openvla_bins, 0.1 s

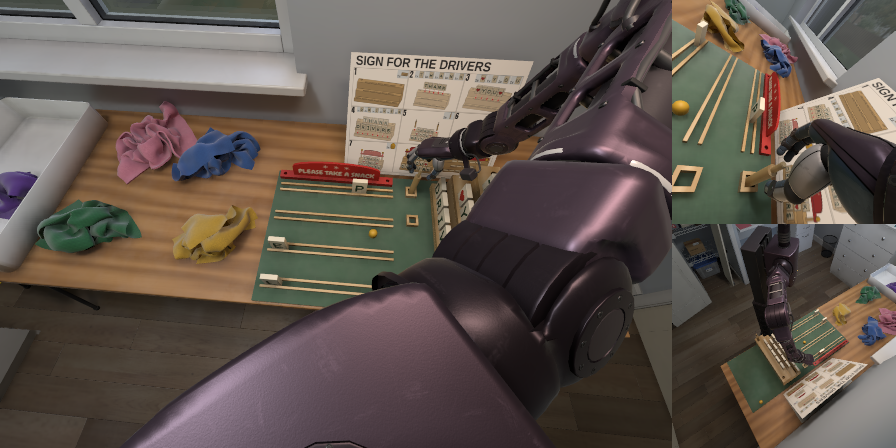R 213 -129 666, 0 44 90, -82 -51 25, 33, tips 13 16 105, 19 62 105, 5 62 105, -8 34 55, -18 33 50. Base. Head -32 64. Camera 655, 0 -44 -90

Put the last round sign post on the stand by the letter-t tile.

128 130 132 128 128 128 101 128 128 128 128 128 128 128 128 128 128 128 128 128 128 128 128 128 128 128 128
